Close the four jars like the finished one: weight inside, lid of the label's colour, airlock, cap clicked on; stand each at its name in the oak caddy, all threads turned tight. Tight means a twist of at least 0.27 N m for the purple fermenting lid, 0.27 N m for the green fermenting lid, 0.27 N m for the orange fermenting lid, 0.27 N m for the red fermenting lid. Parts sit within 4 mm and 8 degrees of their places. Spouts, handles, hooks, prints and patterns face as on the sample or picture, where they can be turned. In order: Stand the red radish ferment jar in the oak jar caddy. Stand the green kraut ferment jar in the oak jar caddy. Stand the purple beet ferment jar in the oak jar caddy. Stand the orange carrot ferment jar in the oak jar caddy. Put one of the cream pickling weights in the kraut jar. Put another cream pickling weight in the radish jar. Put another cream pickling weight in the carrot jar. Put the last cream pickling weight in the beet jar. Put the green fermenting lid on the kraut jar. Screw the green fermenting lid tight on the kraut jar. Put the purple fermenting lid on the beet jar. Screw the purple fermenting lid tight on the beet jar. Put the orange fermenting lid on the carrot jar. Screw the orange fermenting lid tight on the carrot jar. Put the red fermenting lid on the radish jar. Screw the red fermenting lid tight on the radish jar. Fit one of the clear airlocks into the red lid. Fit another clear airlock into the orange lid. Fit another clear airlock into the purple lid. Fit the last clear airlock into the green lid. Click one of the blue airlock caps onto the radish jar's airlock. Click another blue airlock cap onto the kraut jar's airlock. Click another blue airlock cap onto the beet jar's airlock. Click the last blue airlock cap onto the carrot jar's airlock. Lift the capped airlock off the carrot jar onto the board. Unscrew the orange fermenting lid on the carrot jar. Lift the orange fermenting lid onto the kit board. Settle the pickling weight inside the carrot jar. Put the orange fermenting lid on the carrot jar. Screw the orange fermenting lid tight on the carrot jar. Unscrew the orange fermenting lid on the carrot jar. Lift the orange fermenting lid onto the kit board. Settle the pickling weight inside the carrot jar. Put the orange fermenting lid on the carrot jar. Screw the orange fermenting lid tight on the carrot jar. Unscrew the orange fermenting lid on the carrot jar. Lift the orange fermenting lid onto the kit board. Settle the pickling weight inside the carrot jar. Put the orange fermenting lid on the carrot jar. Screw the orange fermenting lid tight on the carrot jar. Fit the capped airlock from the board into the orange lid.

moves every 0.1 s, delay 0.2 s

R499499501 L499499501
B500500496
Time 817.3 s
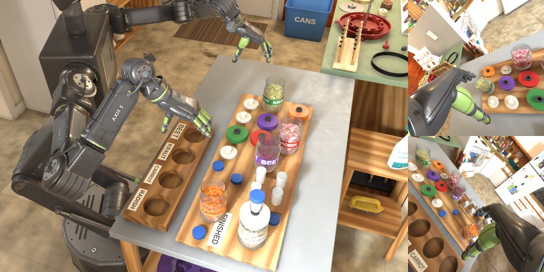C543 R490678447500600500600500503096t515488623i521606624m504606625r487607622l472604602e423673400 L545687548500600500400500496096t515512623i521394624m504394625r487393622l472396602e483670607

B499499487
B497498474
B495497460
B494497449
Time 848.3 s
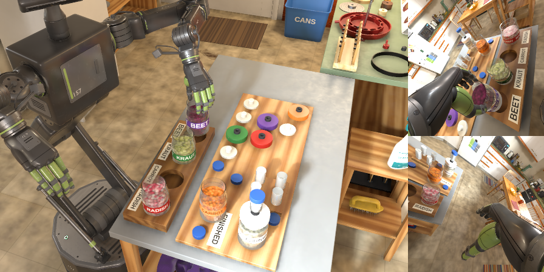C543 R411678406500600500582500443096t515488623i521606624m504606625r487607622l472604602e329673407 L495706509500600500456500590063t516491625i522415626m504412626r487418621l472418609e496664606

L500500501t501456488m501517497
Lt501457489i499523497
Lt501458489i499522497
Lt501459490i498521497m501516497
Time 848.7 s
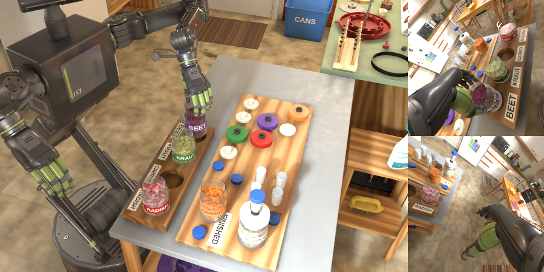C543 R411678405500600500582500443096t515488623i521606624m504606625r487607622l472604602e329673407 L494709509500600500456500590062t516491625i522415625m504413626r487418621l472418609e496666607

hold
Lt501458489i499522497
L499498500
hold
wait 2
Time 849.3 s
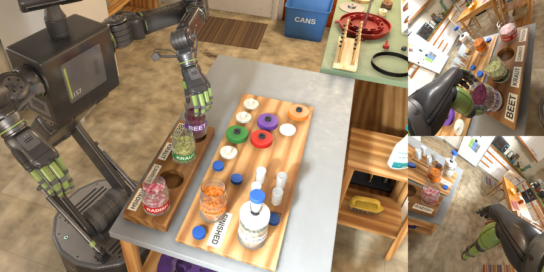C543 R411678406500600500582500443096t515488623i521606624m504606625r487607622l472604602e329673407 L494709509500600500456500590063t516491625i522415625m504413626r487418621l472418609e496666606

L498506500
L497514499
L497516500
L499511500
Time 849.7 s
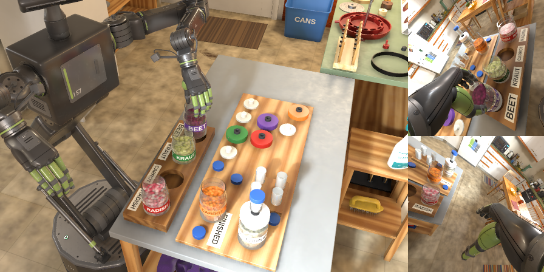C543 R411678405500600500582500443096t515488623i521606624m504606625r487607622l472604602e329673407 L494710509500600500456500590063t516491625i522415625m504413626r487418621l472418609e496666606

L499510501
L499508501
hold
L499499501
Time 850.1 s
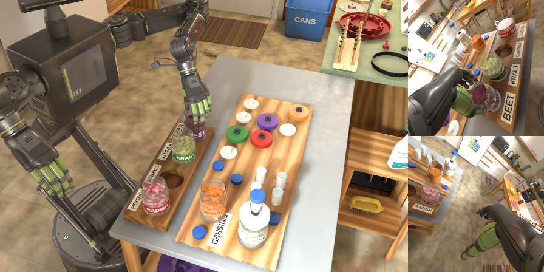C543 R411678405500600500582500443096t515488623i521606624m504606625r487607622l472604602e329673407 L493717508500600500456500590063t516491625i522415625m504413626r487418621l472418609e496669606

hold
hold
L499500501t501478497i499511499m500508499r500503500
L499498501t501500500i500500501m500501500r500501500
L499487501t500502500i500498500m500498500r500498500l500498500
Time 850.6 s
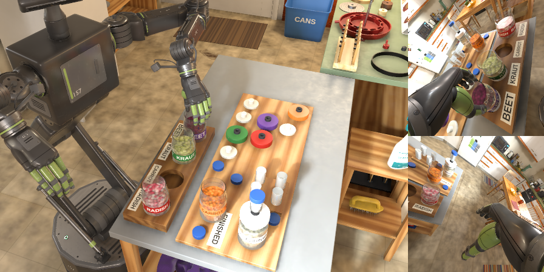C543 R411678405500600500582500443096t515488623i521606624m504606625r487607622l472604602e329673407 L493718508500600500456500590063t515491625i522415625m504412626r487418621l472418609e496669606

L499476498t500504500i500496500m500496500r500496500l501499500
L501475488t500512499i500490500m500490500r500489500l500492499
L504482478500501500500t500514499i500486500m500486500r500485500l500487497
L507489464500503500500t500509500i500493500m500493500
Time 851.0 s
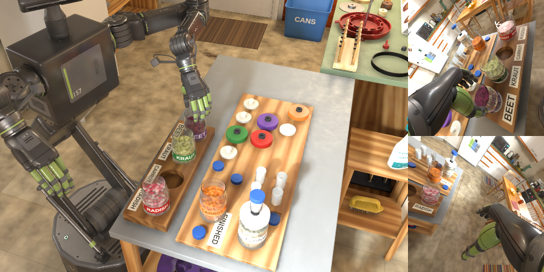C543 R411678406500600500582500443096t515488623i521606624m504606625r487607622l472604602e329673407 L493712507500600500456500590070t515495624i522411626m504409626r487415622l473416609e496668605

L509494453500504500500t500502500i499499499m500500499l500493497e516493454
Re499500500 L510496445500504500500l500496498e514492447
L510495441499503499500
L510495440499504499500t500499500
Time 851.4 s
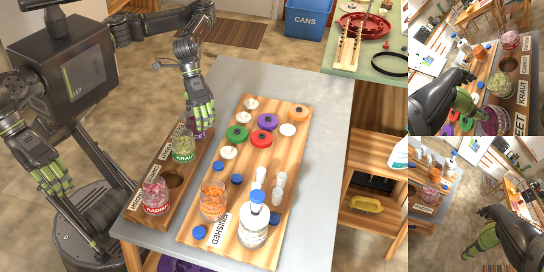C543 R411678405500600500582500443096t515488623i521606624m504606625r487607622l472604602e329673407 L496708490499600501460499592090t515506624i521402626m504401625r487401622l473404607e502665590

L510494440499504500500
L511495440499504500500
L511495440499504500500
L511495441499504499500e487497441
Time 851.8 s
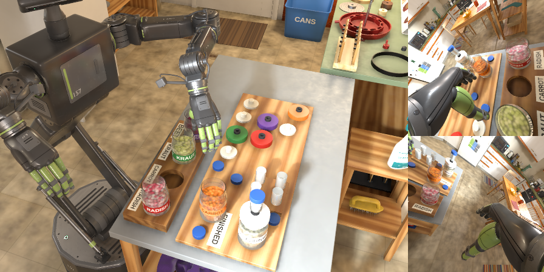C543 R411678405500600500582500443096t515488623i521606624m504606625r487607622l472604602e329673407 L502706461499600501466499594088t516505624i521402625m504402625r487401622l473403606e505663559

L511495442499504499500
L510496451499503499500
L507499462499502500500
L505504476499502500500
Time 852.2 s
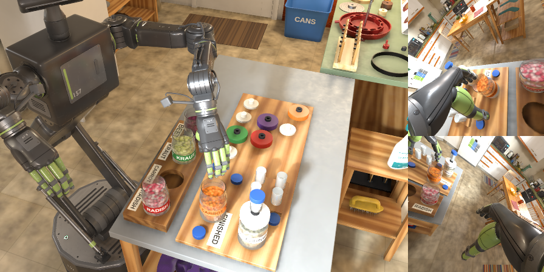C543 R411679405500600500582500443096t515488623i521606624m504606625r487607622l472604602e329673407 L506704438500600501471499596088t516505624i521402625m504402625r487401622l473403606e500662540

L504509487
L503508496499500499500
L501505500
L500502502
